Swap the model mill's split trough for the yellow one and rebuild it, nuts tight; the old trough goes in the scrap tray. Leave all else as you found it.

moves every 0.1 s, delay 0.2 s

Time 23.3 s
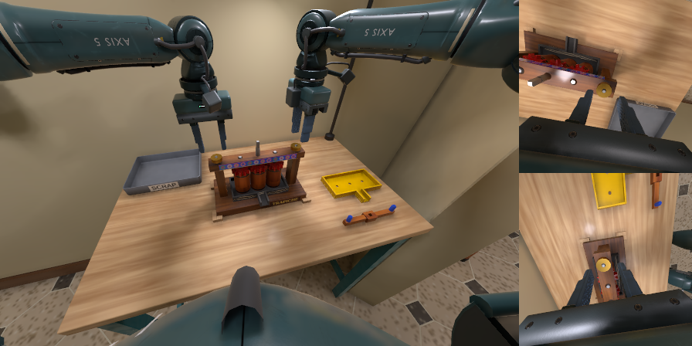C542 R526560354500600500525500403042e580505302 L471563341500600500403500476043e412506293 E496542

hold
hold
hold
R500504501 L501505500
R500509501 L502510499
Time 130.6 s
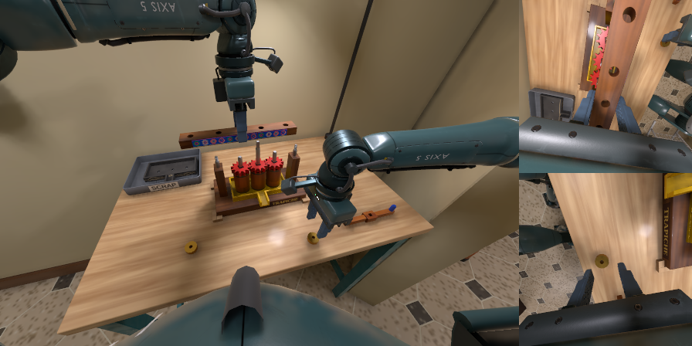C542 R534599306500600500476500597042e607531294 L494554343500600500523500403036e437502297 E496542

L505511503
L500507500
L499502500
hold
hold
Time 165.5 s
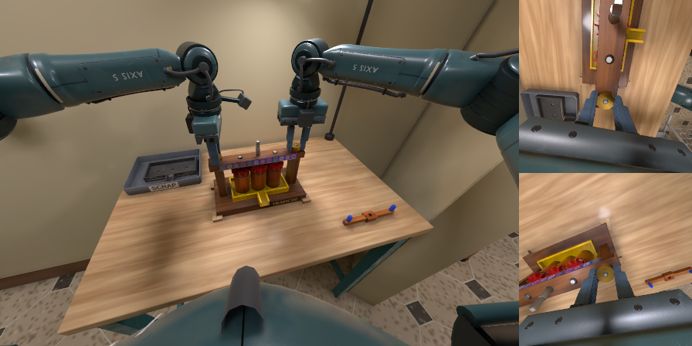C542 R525570354500600501599500489027e583518306 L472571340500600500488500401027e409520297 E496542

R500501500499557499500 L499500500500557500500
R501501500499557499500 L499501500500558500500
R501501500499550499500 L499501500499550500500e501502501
R501501500499529499500 L499500500499529500500
hold
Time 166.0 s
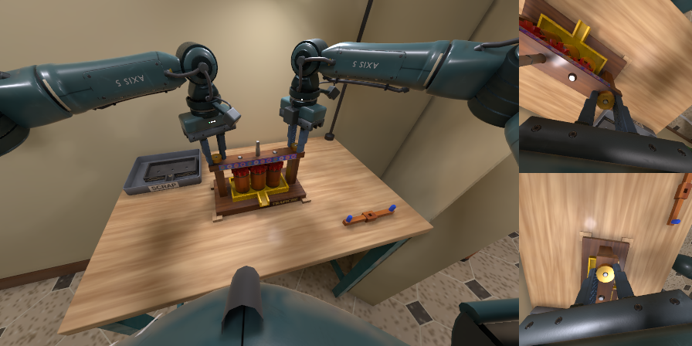C542 R525570354500600500540500408027e582514305 L472571340500600500408500461027e409523298 E496542

hold
R501500500500500500515 L499500500500500500515
hold
hold
hold
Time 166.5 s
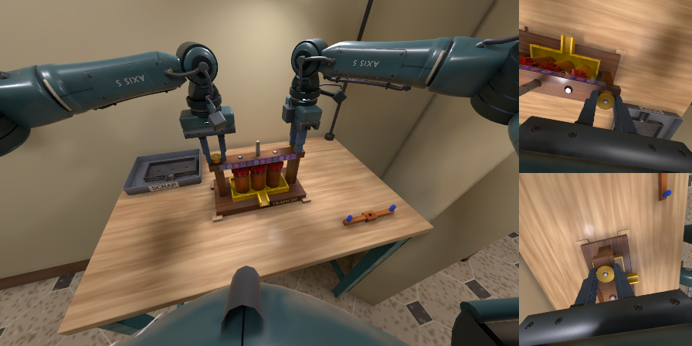C542 R526570354500600500524500403031e582514305 L472571340500600500403500477034e409523298 E496542

R499500500499499500500 L500500500500499500500
R499500500500483500500 L501500500500482500500
R500500500500460500500 L501500500500460500500
R501500500500446500500 L501500500500447500500
R500500500500443500500e501504501 L500500500500443500500
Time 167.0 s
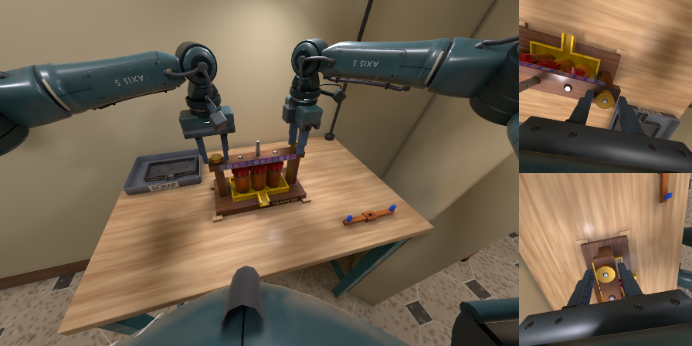C542 R525570354500600500541500409042e582515306 L472571340500600500409500459042e409522298 E496542

R500500500500443500500 L500500500500443500500
R500500500501443500500 L500500500500443500500
R500501500500443500500 L500500500500443500500e501492498
R500500500500443500500 L500500500500443500500
R500499500500443501500 L500500500500443500500
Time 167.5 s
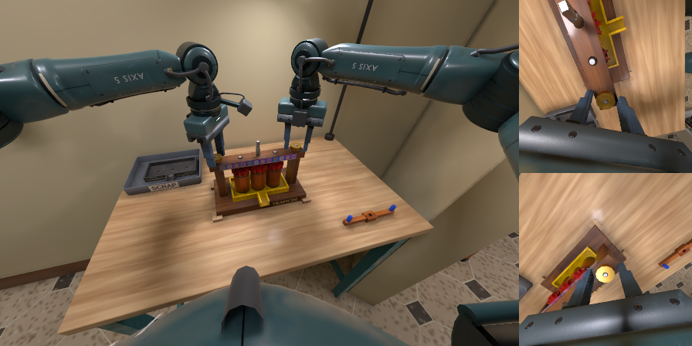C542 R526570354501600500600499492042e583519306 L472571340500600500491500400042e410519297 E496542

R500500500500442501500 L500500500500442500500
R500500501500443500500e501503501 L500500500500442500500e501491497
R500500500500443500500 L500500500500443500500
R500500500500443500500 L501500500500443500500
R500501500500443500500 L500500500500443500500
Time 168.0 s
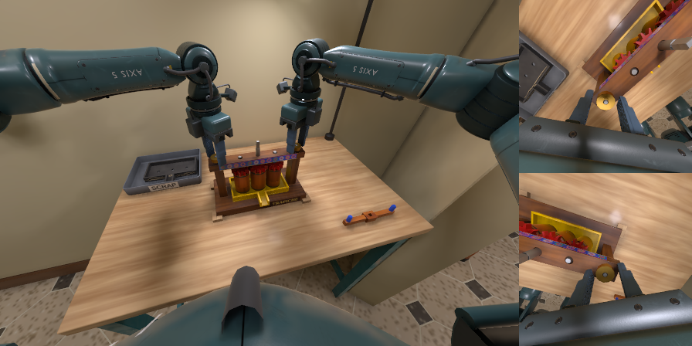C542 R525570355500600500555500583042e584521307 L472571340500600500583500445042e410515296 E496542

R500500500500443500500 L500500500500443500500e502489496
R499500500500442501500 L500500500500443500500
R500500500500443501500e501502500 L501499500500443500500
R500500500500443500500 L500500500500443500500
R500499500501443500500 L500500500500443500500
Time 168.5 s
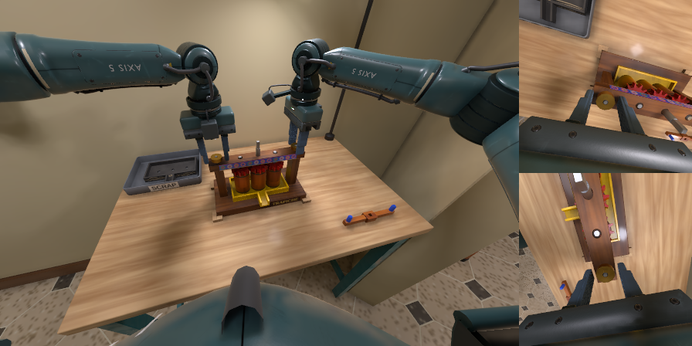C542 R525570355499600500453500588042e584524308 L472571340500600500589500546042e412510294 E496542

R500500500500443500500 L500500500500443500500
R500501500500443500500 L500500500500442500500
R499500500500444500479 L500500500500444500479e507487496
R500500500500460500500 L500500500500460500500
R500500500500483500500 L500499500500483500500
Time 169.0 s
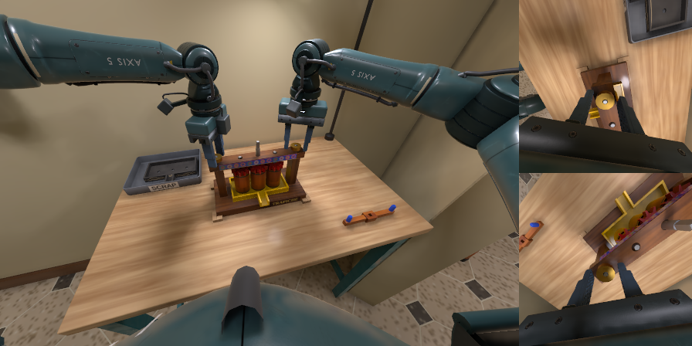C542 R525570355499600500400500501042e584526308 L472571340500600501501499600042e414504292 E496542

hold
R500500500 L500500500500501500500
R500500500500517500500 L500500500500518500500
R500500500500540500492 L500500500500540500492
R500500500500553500500e500494499 L500500500500553500500
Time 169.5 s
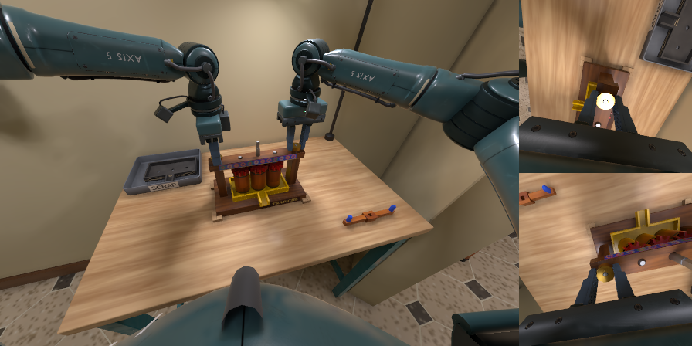C542 R525570354500600500402500479027e584527308 L472571340500600501479499598027e414504292 E496542

R500500500500557500500 L500500500500557500500
R500500500500557500500 L500500500500557500500
R500500500500557500500 L500500501500557500500
R500500500500558500500 L500500501500558500500
R500500500500557500500e499493499 L500500501500557500500e498507502
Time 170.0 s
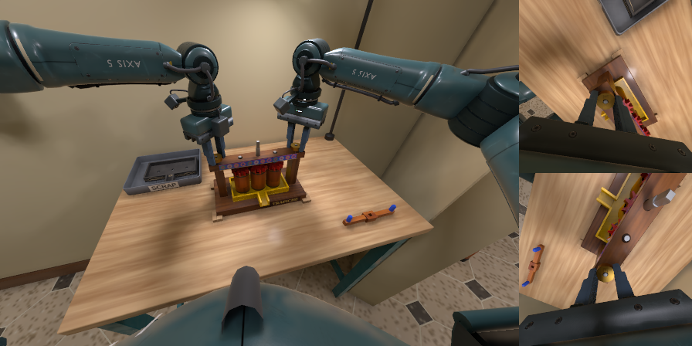C542 R525570354499600500429499570027e584524308 L472571340500600500571500570027e411510294 E496542

R500500500499557500500 L500500501500557500500
R500500500499557500500 L500500501500557500500
R500500500499557500500 L500500501500557500500
R500500500499558500500 L500500501500557500500
R500500500499557500500 L500500501500557500500
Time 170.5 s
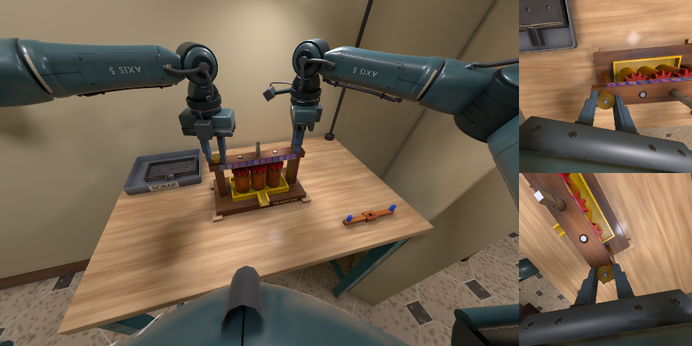C542 R525570354500600501528499596027e584522307 L472571340500600500596500471027e410515296 E496542

R500500500499557500500e498492499 L500500501500557500500e500505502
R500500500499558500500 L500500501500557500500
R500500500500558500500 L500500501500557500500
R500500500500558500500 L500500501500558500500
R500500500500557500500 L500500500500557500500
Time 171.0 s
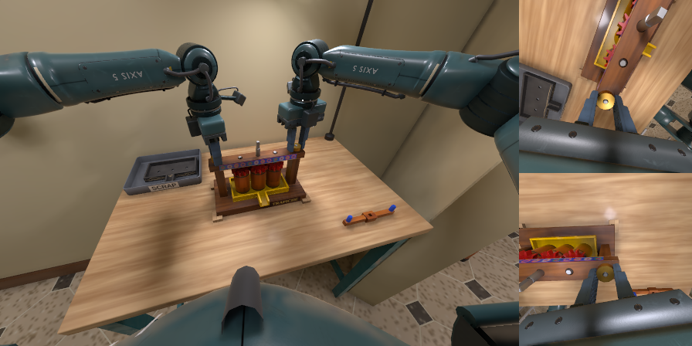C542 R525571354500600501598500521027e583519306 L472572340500600500521500402027e410519297 E496542

R500500500499556500500 L500500500500557500500
R500500500499557500500 L500500500500557500500e500504501
R501500500500557500500 L500500500500557500500
R501500500500556499500e497491498 L500500500500556500500
R501500500499540499500 L500500500500540500500
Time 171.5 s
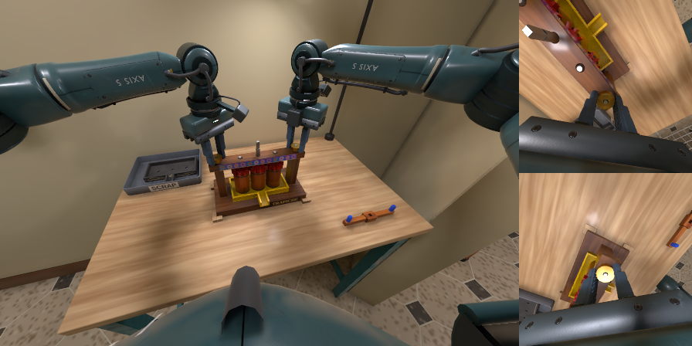C542 R525570354500600500565500424027e583516306 L472571340500600500424500435027e409523298 E496542

R501500500499518500500 L500500500500518500500
hold
hold
R501500500500500499515 L500500500500500500515
hold
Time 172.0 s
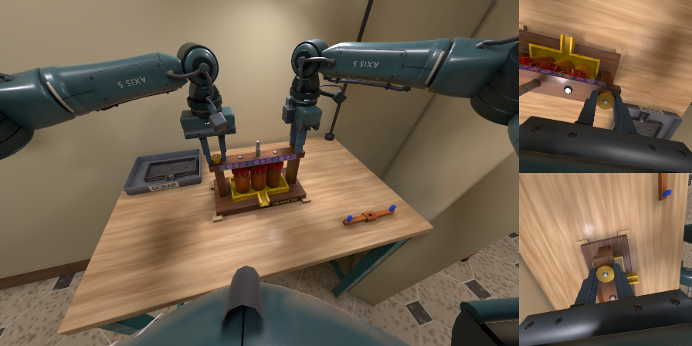C542 R525571354500600500524500403027e582514305 L472572340500600500403500477027e410524298 E496542

R500500500499499500500
hold
R500500500500493500500 L500500500500493500500
R500500500500474500500 L500500500500474500500
R500500500500456500500 L500500500500456500500
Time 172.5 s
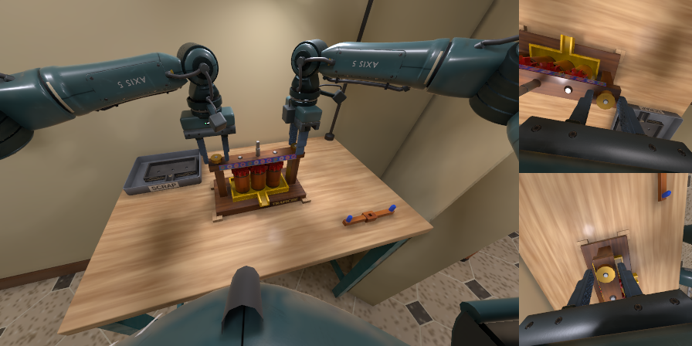C542 R525571354500600499525499403042e582514305 L472572340500600500403500475042e409524298 E496542

R500501500500449500500 L500500500500448500500e500492498
R500500500500448500500 L500500500500448500500
R500500500500448500500 L500500500500448500500
R500500500500448501500 L500500500500448500500
R500500500500448501500e502503500 L501499500500448500500
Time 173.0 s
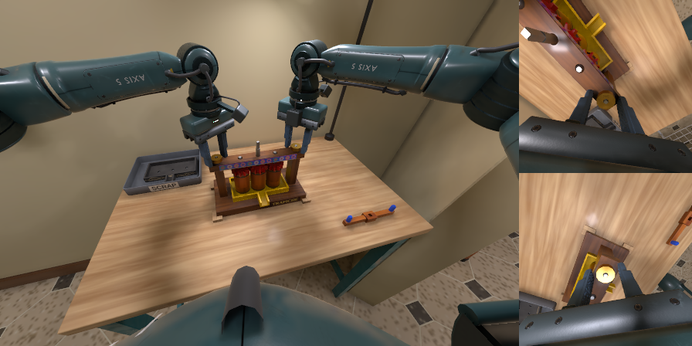C542 R525571355501600500589499454042e583518306 L472572340500600500454500411042e410521297 E496542

R500500500500448500500 L501500499500448500500
R500500500500448500500 L500500500500448500500e500492497
R500500500500447500500 L499500500500448500500
R500500500501447501500 L500500500500448500500
R500500500500448501500 L500500500500447500500
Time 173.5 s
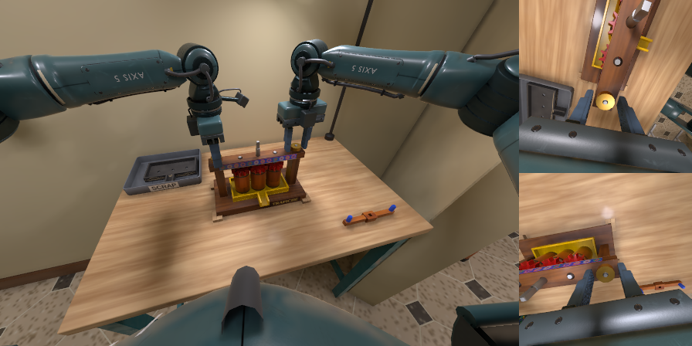C542 R526570354500600500588500548042e583520307 L472571340500600500547500412042e410517296 E496542

R500500500500448500500 L500500500500448500500
R500500500500447500500 L500500500500448500500e502490497
R500500500500448500500e500501500 L500500500500448500500
R500500500500449500500 L501499500500448500500
R499500500500448500500 L500500500500448501500
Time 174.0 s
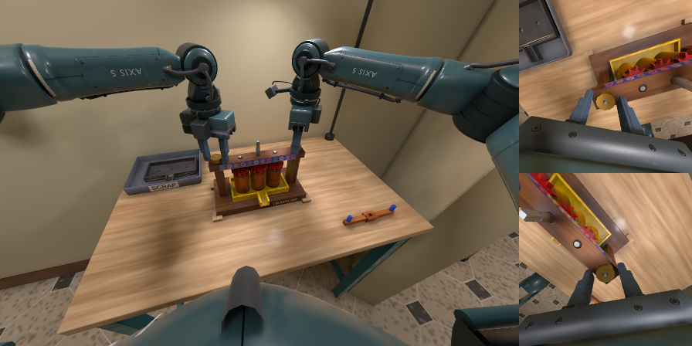C542 R526570354500600500508500600042e584523307 L472571340501600500600499491042e411513295 E496542

R499500500500447500500 L500500500500448500500
R500500500500448500500 L500500500500448500500
R500500500500454501475 L500500500500454500475
R500500500500474501500 L500500500500473500500
R501500500500492500500
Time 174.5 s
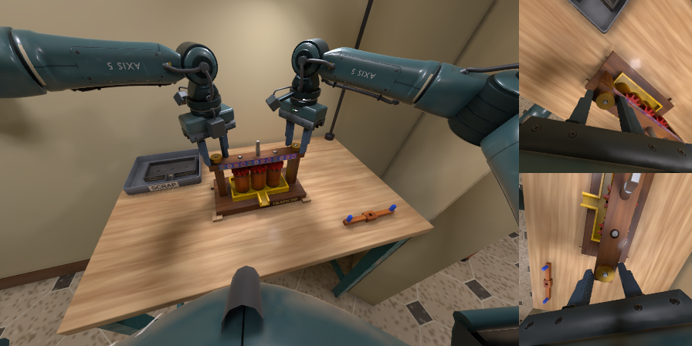C542 R525570354500600500423500563042e584525308 L472571340500600500564500577042e412509294 E496542

R500500500
hold
hold
R500500500500507500500 L500500500500507500500
R500500500500528500500 L500500500500528500500
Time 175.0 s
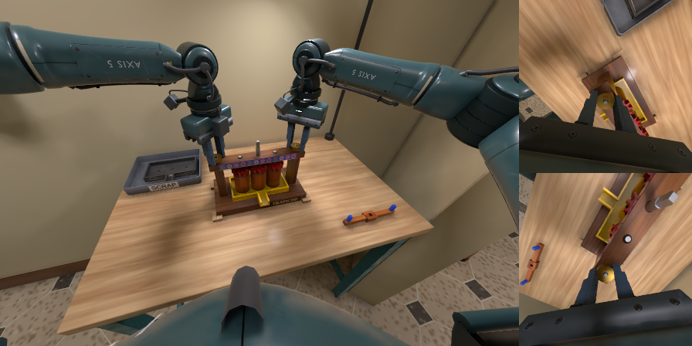C542 R525570354499600500414499551027e584525308 L472571340500600500552500586027e412509294 E496542

R500500500500547499500e500493499 L500500500500547500500e498505502
R500500500500554499500 L500500501500554500500
R500500500500556500500 L500500501500555500500
R500500500500556500500 L500500501500556500500
R500500500499556500500 L500500501500556500500
